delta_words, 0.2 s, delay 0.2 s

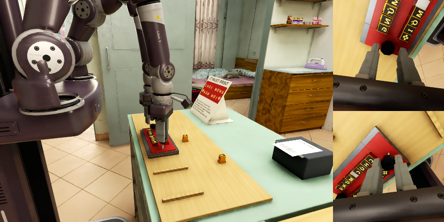R -14 294 590, 0 100 0, -30 0 -95, 24. L -60 299 755, -1 100 1, -89 -1 -46, 33. Base. Camera 375, 0 32 95, 100 0 0

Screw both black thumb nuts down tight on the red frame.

R down 6 close 24 L right 1 down 14 ccw 2 B500500500
